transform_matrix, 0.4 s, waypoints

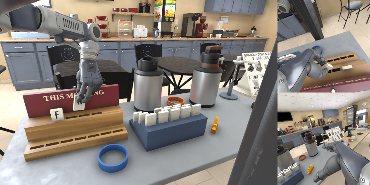R 298 -304 1049, 52 62 -58, 85 -45 28, 96, tips 15 -12 123, 21 106 124, 4 106 125, -13 107 122, -28 104 102. L 353 396 925, -2 37 -93, 72 65 24, 8, tips 15 -34 124, 23 -57 126, 6 -57 125, -10 -42 56, -22 -42 51. Base. Camera -141 107 1173, 91 14 -39, 16 -99 2
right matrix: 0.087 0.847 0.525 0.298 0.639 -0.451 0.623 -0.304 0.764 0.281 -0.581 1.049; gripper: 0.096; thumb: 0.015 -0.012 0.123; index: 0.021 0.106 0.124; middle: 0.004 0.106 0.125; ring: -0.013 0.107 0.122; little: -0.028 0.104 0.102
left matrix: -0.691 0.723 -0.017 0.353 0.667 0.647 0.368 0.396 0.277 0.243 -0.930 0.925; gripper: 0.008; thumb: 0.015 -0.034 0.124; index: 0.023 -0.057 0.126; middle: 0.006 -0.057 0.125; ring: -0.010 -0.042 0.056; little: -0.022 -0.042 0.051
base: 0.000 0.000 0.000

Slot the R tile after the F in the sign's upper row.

right matrix: 0.087 0.846 0.525 0.298 0.639 -0.452 0.622 -0.304 0.764 0.282 -0.580 1.049
left matrix: -0.510 0.858 0.054 0.346 0.808 0.457 0.371 0.429 0.294 0.233 -0.927 0.905; gripper: 0.000; thumb: 0.016 -0.044 0.121; index: 0.023 -0.050 0.123; middle: 0.006 -0.052 0.123; ring: -0.010 -0.041 0.056
